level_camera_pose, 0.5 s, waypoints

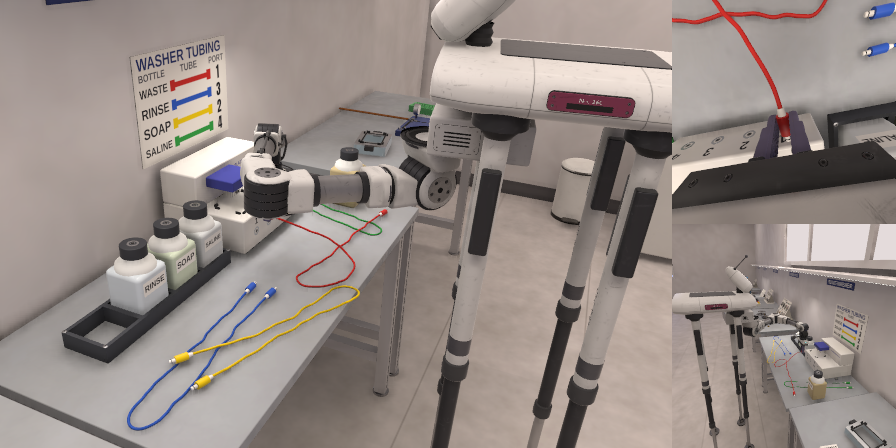R -154 701 1433, 0 100 0, -39 0 -92, 16. Base. Camera 823, 2 45 89, 100 -4 0
R462675608500600500461500408016 B500500500

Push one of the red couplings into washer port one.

R461685610501600499461500408000
